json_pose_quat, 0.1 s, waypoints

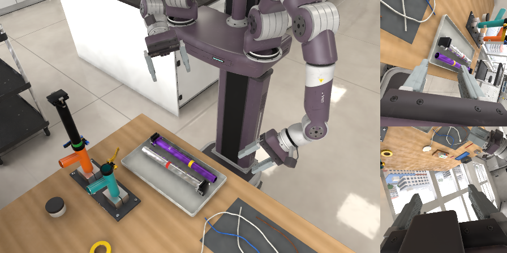R 376 65 372, 43 75 -50, -81 57 15, 94. L 342 352 146, 51 -54 -67, 18 -69 70, 59. Base. Camera 899 632 899, -52 -49 -70, -67 74 -3
{"right": {"position": [0.376, 0.065, 0.372], "rotation": [0.409, -0.367, 0.785, 0.286], "gripper": 0.094}, "left": {"position": [0.342, 0.352, 0.146], "rotation": [0.346, 0.895, 0.183, 0.212], "gripper": 0.059}, "base": [0.000, 0.000, 0.000]}

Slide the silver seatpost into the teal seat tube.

{"right": {"position": [0.375, 0.066, 0.372], "rotation": [0.409, -0.367, 0.785, 0.287]}, "left": {"position": [0.398, 0.328, 0.129], "rotation": [0.334, 0.872, 0.352, 0.065]}}
